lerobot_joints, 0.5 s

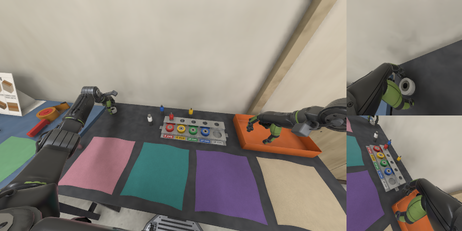R joints 105 79 -100 119 -91 55 -172, 441 -285 1018, 0 0 -100, 84 55 0, 52, tips 15 13 125, 24 80 126, 6 81 126, -10 40 66, -21 39 59. L joints 57 40 -27 44 40 -60 7, 642 519 881, -1 -1 -100, -94 -33 1, 67, tips 15 -6 124, 23 -88 125, 6 -88 125, -10 -40 66, -21 -39 59. Torso joints 425. Base. Head 9 43. Camera 105 13 1398, 72 11 -69, 15 -99 0
{"right_j1.pos": 105.0, "right_j2.pos": 78.6, "right_j3.pos": -100.5, "right_j4.pos": 118.5, "right_j5.pos": -90.7, "right_j6.pos": 55.5, "right_j7.pos": -171.9, "right_grip.pos": 54, "right_thumb_x.pos": 15.4, "right_thumb_y.pos": 13.4, "right_thumb_z.pos": 124.7, "right_index_x.pos": 23.7, "right_index_y.pos": 80.1, "right_index_z.pos": 125.7, "right_middle_x.pos": 5.8, "right_middle_y.pos": 80.7, "right_middle_z.pos": 125.8, "right_ring_x.pos": -9.7, "right_ring_y.pos": 40.4, "right_ring_z.pos": 66.0, "right_little_x.pos": -21.1, "right_little_y.pos": 38.9, "right_little_z.pos": 59.4, "left_j1.pos": 56.8, "left_j2.pos": 40.3, "left_j3.pos": -26.5, "left_j4.pos": 43.7, "left_j5.pos": 40.2, "left_j6.pos": -59.8, "left_j7.pos": 6.6, "left_grip.pos": 70, "left_thumb_x.pos": 14.9, "left_thumb_y.pos": -5.9, "left_thumb_z.pos": 124.3, "left_index_x.pos": 23.3, "left_index_y.pos": -87.6, "left_index_z.pos": 125.3, "left_middle_x.pos": 6.4, "left_middle_y.pos": -88.1, "left_middle_z.pos": 124.9, "left_ring_x.pos": -9.8, "left_ring_y.pos": -40.1, "left_ring_z.pos": 65.9, "left_little_x.pos": -21.5, "left_little_y.pos": -39.5, "left_little_z.pos": 59.2, "t1.pos": 424.6, "forward.pos": 0.0, "left.pos": 0.0, "turn_left.pos": 0.0, "pan.pos": 8.6, "tilt.pos": 43.4}

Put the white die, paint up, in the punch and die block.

{"right_j1.pos": 105.0, "right_j2.pos": 78.6, "right_j3.pos": -100.5, "right_j4.pos": 118.5, "right_j5.pos": -90.7, "right_j6.pos": 55.5, "right_j7.pos": -171.9, "right_grip.pos": 54, "right_thumb_x.pos": 15.3, "right_thumb_y.pos": 12.7, "right_thumb_z.pos": 124.7, "right_index_x.pos": 23.7, "right_index_y.pos": 80.4, "right_index_z.pos": 125.7, "right_middle_x.pos": 5.8, "right_middle_y.pos": 80.5, "right_middle_z.pos": 125.8, "right_ring_x.pos": -9.7, "right_ring_y.pos": 40.6, "right_ring_z.pos": 65.5, "right_little_x.pos": -21.6, "right_little_y.pos": 38.9, "right_little_z.pos": 59.3, "left_j1.pos": 56.6, "left_j2.pos": 40.2, "left_j3.pos": -26.5, "left_j4.pos": 43.6, "left_j5.pos": 40.2, "left_j6.pos": -59.5, "left_j7.pos": 6.6, "left_grip.pos": 58, "left_thumb_x.pos": 14.9, "left_thumb_y.pos": -10.9, "left_thumb_z.pos": 124.3, "left_index_x.pos": 23.3, "left_index_y.pos": -82.6, "left_index_z.pos": 125.3, "left_middle_x.pos": 6.4, "left_middle_y.pos": -82.2, "left_middle_z.pos": 124.9, "left_ring_x.pos": -9.9, "left_ring_y.pos": -40.0, "left_ring_z.pos": 65.8, "left_little_x.pos": -21.2, "left_little_y.pos": -39.5, "left_little_z.pos": 58.9, "t1.pos": 424.6, "forward.pos": -0.1, "left.pos": 0.1, "turn_left.pos": 0.0, "pan.pos": 8.6, "tilt.pos": 43.4}
